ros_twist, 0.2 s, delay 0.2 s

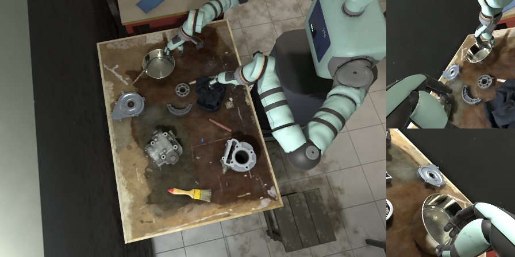R 646 -84 110, -1 6 -100, 99 13 0, 23, tips 13 22 104, 18 58 105, 4 57 105. L 475 148 256, 0 0 -100, -98 17 0, 68, tips 13 0 104, 17 -83 106, 4 -79 105. Base. Camera 633 538 1145, -3 -26 -97, -100 10 1

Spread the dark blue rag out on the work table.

right_twist: {linear: {x: -0.103, y: -0.055, z: 0.049}, angular: {x: 0.70, y: 0.17, z: 0.07}}
right_gripper: {position: 0.032}
right_thumb: {thumb_x: -0.001, thumb_y: -0.008, thumb_z: 0.000}
right_index: {index_x: 0.001, index_y: 0.008, index_z: 0.001}
right_middle: {middle_x: 0.000, middle_y: 0.009, middle_z: 0.000}
left_twist: {linear: {x: 0.031, y: -0.088, z: -0.114}, angular: {x: -0.01, y: -0.01, z: -0.16}}
left_gripper: {position: 0.058}
left_thumb: {thumb_x: 0.000, thumb_y: -0.005, thumb_z: -0.001}
left_index: {index_x: 0.000, index_y: 0.038, index_z: -0.001}
left_middle: {middle_x: 0.000, middle_y: 0.007, middle_z: 0.000}
cmd_vel: {linear: {x: 0.000, y: 0.000}, angular: {z: 0.00}}
